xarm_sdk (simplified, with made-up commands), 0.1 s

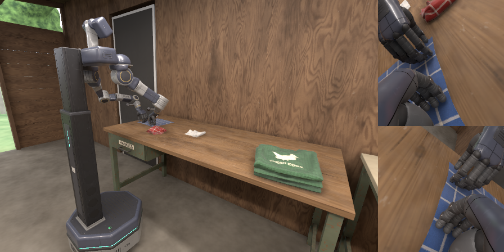R 524 59 815, 0 0 -100, 13 99 0, 42, tips 15 18 124, 21 75 125, 4 75 125, -12 76 122, -28 79 109. L 536 238 815, 0 0 -100, 0 100 0, 42, tips 15 -19 124, 21 -75 125, 4 -75 125, -12 -76 121, -28 -78 109. Base. Camera -526 -1191 1243, 76 59 -26, 62 -78 2
right.set_servo_cartesian([524.1, 58.6, 814.8, 179.8, 0.1, 172.4])
right.set_gripper_position(374)
right.move_thumb(14.8, 17.6, 124.2)
right.move_index(20.9, 74.6, 125.2)
right.move_middle(4.2, 74.9, 125.1)
right.move_ring(-12.2, 75.7, 121.7)
right.move_little(-28.0, 78.6, 109.3)
left.set_servo_cartesian([536.3, 238.3, 814.8, -179.7, 0.2, -179.8])
left.set_gripper_position(368)
left.move_thumb(14.9, -18.5, 124.1)
left.move_index(20.7, -75.2, 125.4)
left.move_middle(4.1, -75.0, 125.2)
left.move_ring(-12.2, -76.3, 121.5)
left.move_little(-27.9, -78.0, 109.5)
base.move(0.0, 0.0, 0.0)

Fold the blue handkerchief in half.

right.set_servo_cartesian([524.0, 58.0, 811.5, 179.8, 0.0, 172.4])
right.set_gripper_position(336)
right.move_thumb(15.3, 22.1, 124.2)
right.move_index(20.9, 72.7, 125.2)
right.move_middle(4.1, 75.1, 125.3)
right.move_ring(-12.2, 69.7, 121.7)
right.move_little(-28.0, 71.5, 109.3)
left.set_servo_cartesian([536.5, 238.2, 812.0, -180.0, 0.0, -179.8])
left.set_gripper_position(324)
left.move_thumb(14.9, -23.0, 124.1)
left.move_index(20.7, -72.7, 125.4)
left.move_middle(4.1, -74.6, 125.3)
left.move_ring(-12.2, -69.3, 121.5)
left.move_little(-27.9, -72.0, 109.5)
base.move(-0.1, 0.0, 0.0)
